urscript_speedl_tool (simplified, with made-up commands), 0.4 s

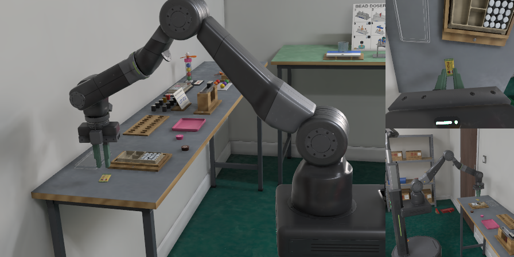R -294 571 1455, 1 100 3, 100 0 -10, 15. Base. Camera 622, -2 31 95, 100 5 0

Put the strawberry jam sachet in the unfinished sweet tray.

speedl(in_tool([-0.011, -0.001, 0.060, 0.00, 0.00, -0.01]), a=5)
rq_move(158)
set_base([0.000, 0.000, 0.000])
